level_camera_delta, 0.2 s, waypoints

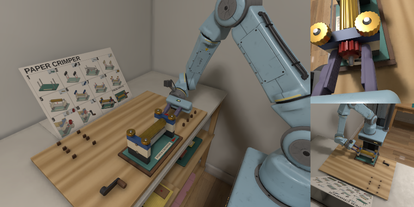R 46 379 534, -53 42 -73, -81 0 59, 32. Camera 1277, 1 52 85, 100 -2 0

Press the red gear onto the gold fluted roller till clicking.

R498500496500500500469
